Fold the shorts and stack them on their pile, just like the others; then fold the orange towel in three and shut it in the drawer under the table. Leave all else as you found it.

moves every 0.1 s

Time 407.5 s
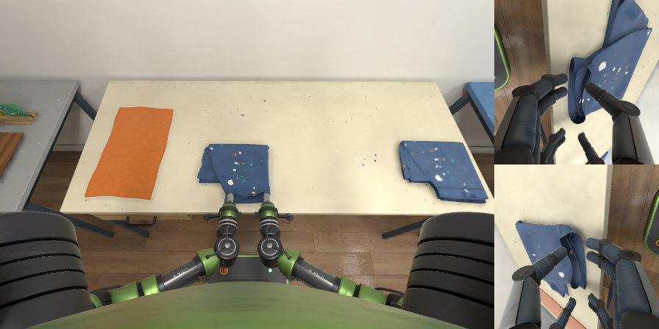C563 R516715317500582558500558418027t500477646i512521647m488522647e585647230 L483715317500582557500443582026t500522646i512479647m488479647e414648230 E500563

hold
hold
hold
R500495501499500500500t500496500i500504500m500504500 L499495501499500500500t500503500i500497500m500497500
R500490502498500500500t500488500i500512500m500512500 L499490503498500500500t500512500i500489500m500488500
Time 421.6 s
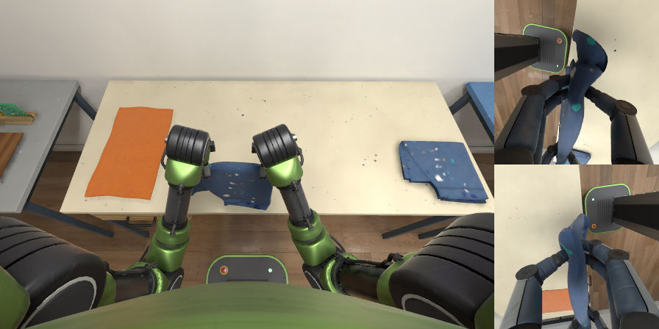C563 R513659327499600492497492400005t500486643i512508646m488509645e549654256 L467659327501600492490508599006t500512642i512489646m488489646e445654250 E500563

hold
R500499499
R500499499500500500500
hold
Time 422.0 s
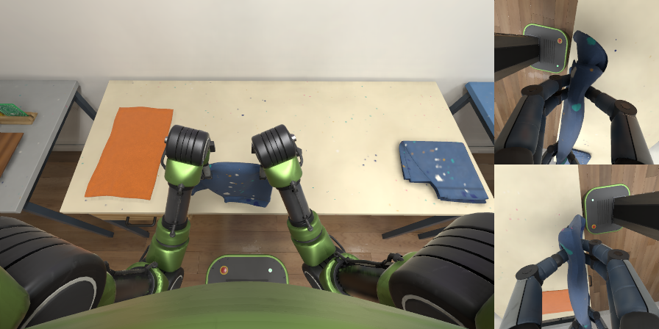C563 R513659326500600492496492400005t500486643i512508646m488509645e549654256 L467659327501600492490508599006t500512642i512489646m488489646e445654250 E500563

hold
hold
hold
hold
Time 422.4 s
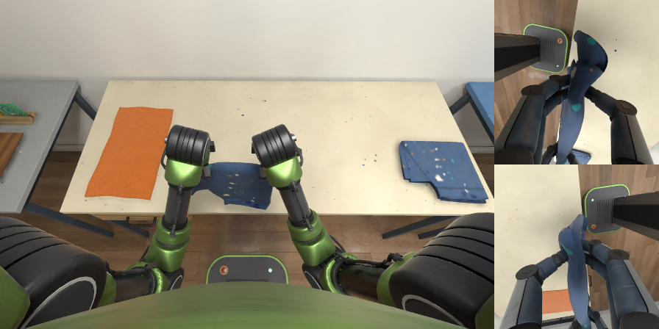C563 R513659326500600491496491400005t500486643i512508646m488509645e549654256 L467659327501600492490508599006t500512642i512489646m488489646e445654250 E500563

hold
hold
hold
hold
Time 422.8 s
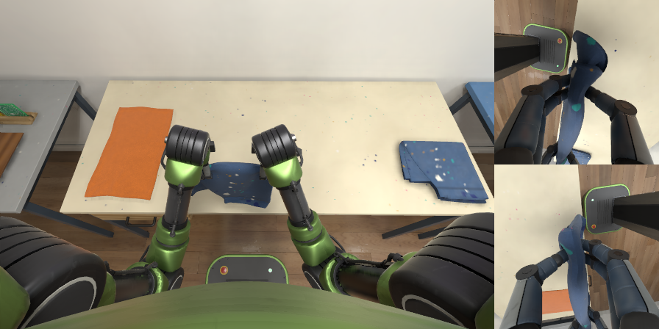C563 R513659326500600491496491400005t500486643i512508646m488509645e549654256 L467659327501600492490508599006t500512642i512489646m488489646e445654250 E500563

hold
hold
hold
hold
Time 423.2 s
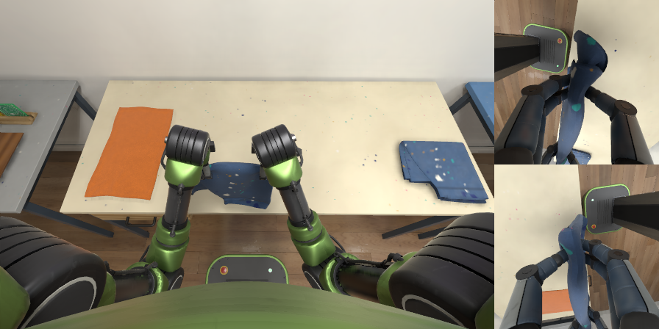C563 R513659326500600491496491400005t500486643i512508646m488509645e549654256 L467659327501600492490508599006t500512642i512489646m488489646e445654250 E500563

hold
hold
hold
Lm500523488
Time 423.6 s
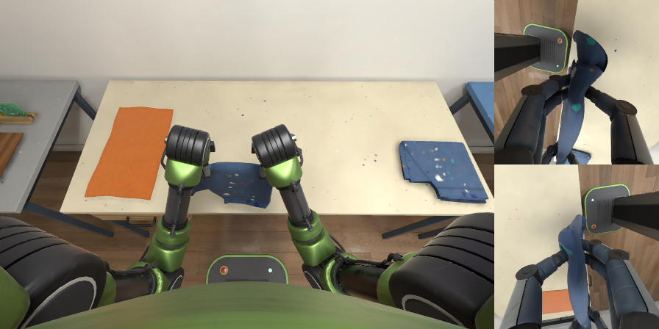C563 R513659326500600491496491400005t500486643i512508646m488509645e549654256 L467659327501600492490508599006t500512642i512489646m488489646e445654250 E500563

hold
hold
hold
hold
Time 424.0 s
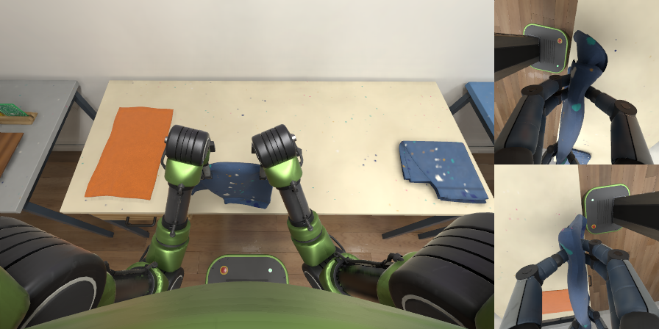C563 R513659326500600491496491400005t500486643i512508646m488509645e549654256 L467659327501600492490508599006t500512642i512489646m488489646e445654250 E500563

hold
hold
hold
hold
hold
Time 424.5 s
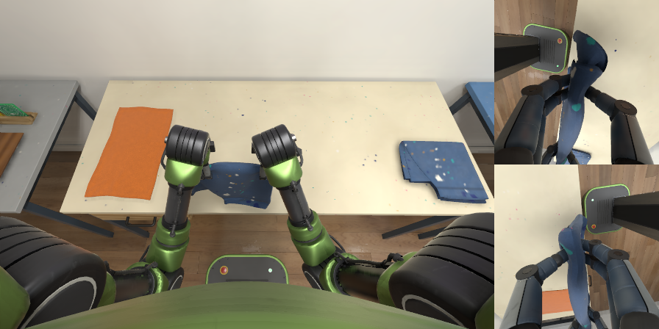C563 R513659326500600491496491400005t500486643i512508646m488509645e549654256 L467659327501600492490508599006t500512642i512489646m488489646e445654250 E500563

hold
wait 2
B500499500
B500495500
B500490500
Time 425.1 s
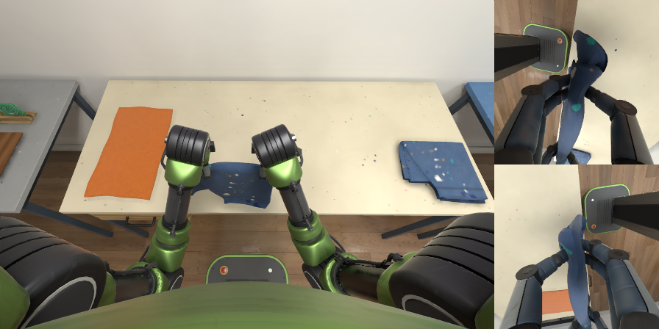C563 R513659326500600491496491400005t500486643i512508646m488509645e549654256 L467659327502600492490508599006t500512642i512489646m488489646e445654250 E500563

B500485500
B501480500
B501474500
B501469500
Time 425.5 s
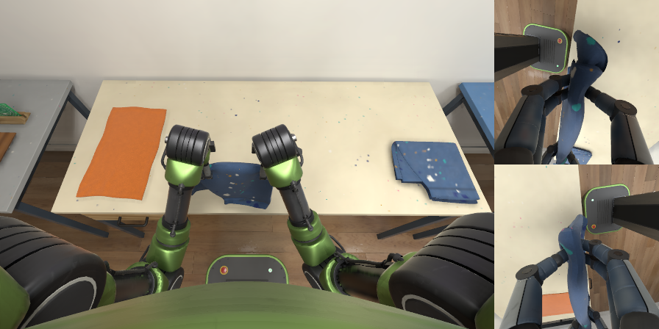C563 R513659326500600491496491400005t500486643i512508646m488509645e548654256 L467659327501600492490508599006t500512642i512489646m488489646e444654250 E500563

L501499499 B501465500
B501461500
B501456500
B501452500
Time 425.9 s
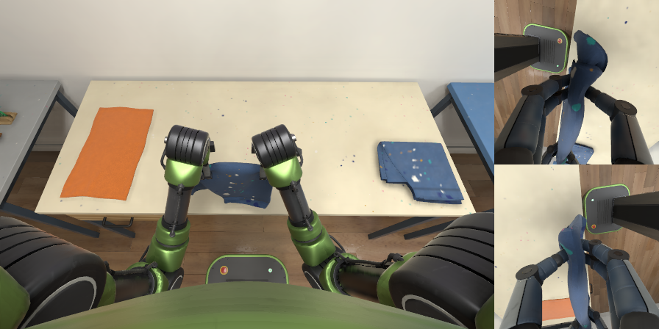C563 R513659326500600491496491400005t500486643i512508646m488509645e550654255 L467659327501600492490508599006t500512642i512489646m488489646e445654250 E500563

B501448499
B501444499
B502440500
B502438500
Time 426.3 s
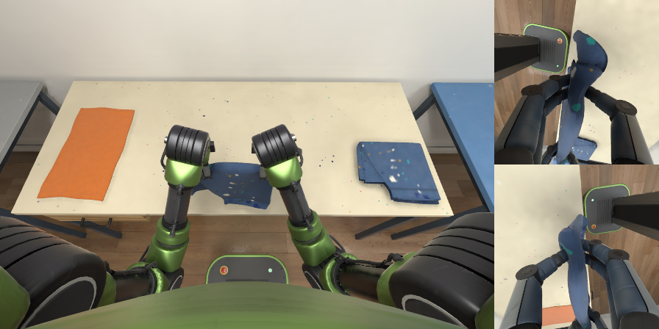C563 R513658326500600491496491400005t500486643i512508646m488509645e546654256 L467659327501600492490508599006t500512642i512489646m488489646e442654250 E500563

B502435500
B502433500
B502430500
B502429499
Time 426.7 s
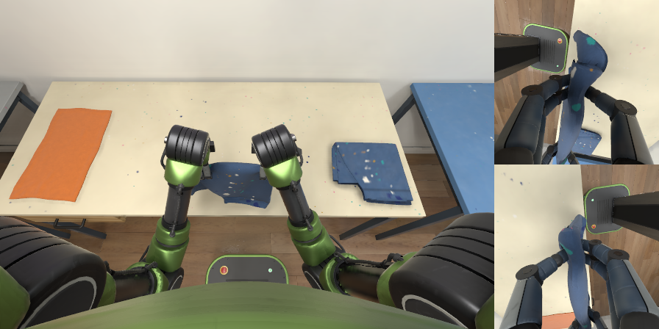C563 R513659326500600491496491400005t500486643i512508646m488509645e545654255 L467659327501600492490508599006t500512642i512489646m488489646e441654250 E500563

B502427500
B502426500
B502425500
B502426499
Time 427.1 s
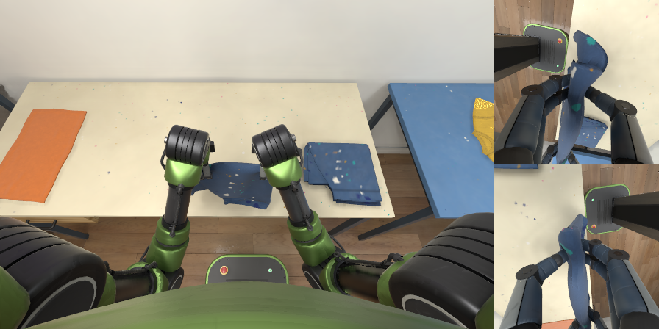C563 R513659326500600491496491400005t500486643i512508646m488509645e545654255 L467659327501600492490508599006t500512642i512489646m488489646e441654250 E500563

B502426500
B502426500
B502427500
B501428499
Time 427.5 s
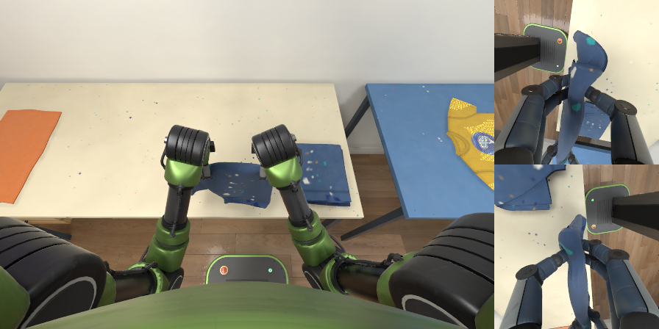C563 R513659326500600491496491400005t500486643i512508646m488509645e545654255 L467659327501600492490508599006t500512642i512489646m488489646e441654250 E500563

B501430499
B502432500
B502434500
B502436500
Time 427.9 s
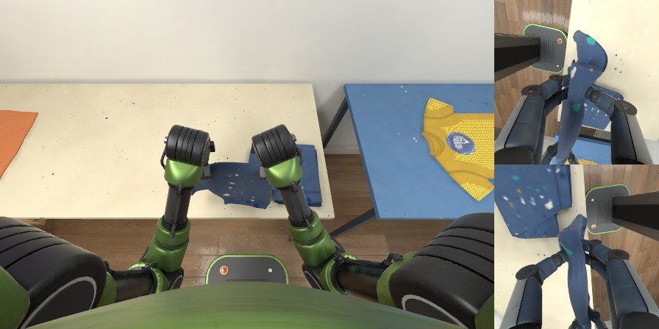C563 R513659326500600491496491400005t500486643i512508646m488509645e545654256 L467659327501600492490508599006t500512642i512489646m488489646e441654250 E500563

B502439500
B502443500
B501447500
B501451500
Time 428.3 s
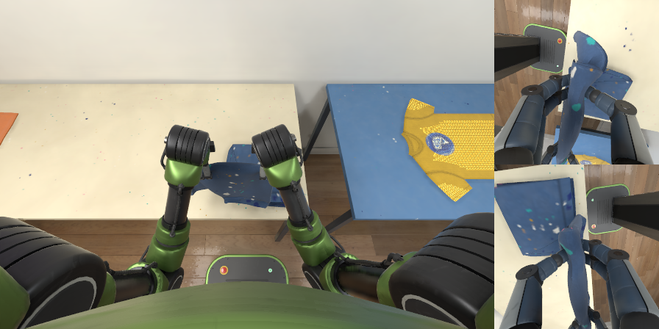C563 R512659326500600491496491400005t500486643i512508646m488509645e545654255 L467659327501600492490508599006t500512642i512489646m488489646e441654250 E500563

B501454500
B501458499
B501463499
B501468500
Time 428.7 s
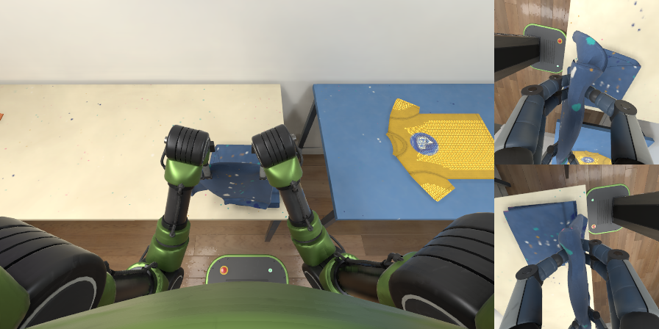C563 R512659326500600491496491400005t500486643i512508646m488509645e548654256 L467659327501600492490508599006t500512642i512489646m488489646e444654250 E500563

B501473500
B500478500
B500483500
B500488500
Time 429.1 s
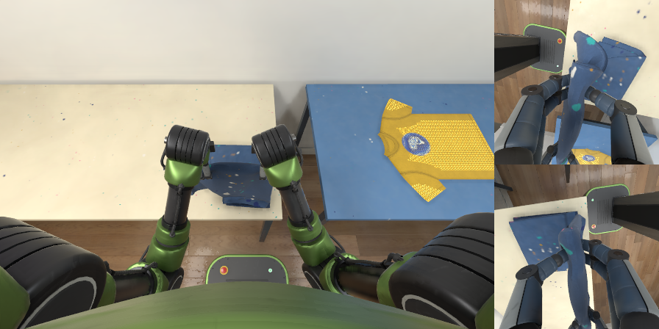C563 R512659326500600491496491400005t500486643i512508646m488509645e547654256 L467659327501600492490508599006t500512642i512489646m488489646e443654250 E500563

B501494500
hold
hold
hold
